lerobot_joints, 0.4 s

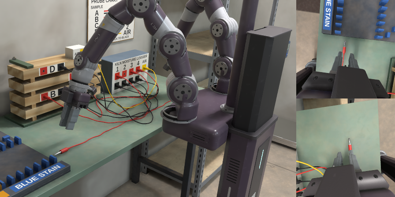R joints 7 18 9 129 -48 28 122, 357 -302 81, 3 -35 -93, -100 -8 0, 24. L joints 36 19 10 119 -43 24 89, 335 464 101, 3 36 -93, 100 -6 0, 24. Torso joints 604. Base. Camera -514 1204 651, 53 -76 -37, -80 -60 7
{"right_j1.pos": 6.9, "right_j2.pos": 17.6, "right_j3.pos": 9.4, "right_j4.pos": 129.2, "right_j5.pos": -47.9, "right_j6.pos": 27.9, "right_j7.pos": 121.9, "right_grip.pos": 25, "left_j1.pos": 35.9, "left_j2.pos": 18.7, "left_j3.pos": 9.8, "left_j4.pos": 119.3, "left_j5.pos": -43.2, "left_j6.pos": 24.1, "left_j7.pos": 89.0, "left_grip.pos": 25, "t1.pos": 604.2, "forward.pos": 0.0, "left.pos": 0.0, "turn_left.pos": 0.0}

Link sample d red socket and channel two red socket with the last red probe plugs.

{"right_j1.pos": 9.1, "right_j2.pos": 16.8, "right_j3.pos": 12.5, "right_j4.pos": 129.8, "right_j5.pos": -53.3, "right_j6.pos": 27.4, "right_j7.pos": 129.5, "right_grip.pos": 25, "left_j1.pos": 36.4, "left_j2.pos": 21.7, "left_j3.pos": 14.2, "left_j4.pos": 115.9, "left_j5.pos": -50.3, "left_j6.pos": 22.8, "left_j7.pos": 100.1, "left_grip.pos": 25, "t1.pos": 604.3, "forward.pos": -0.2, "left.pos": 0.0, "turn_left.pos": 0.0}
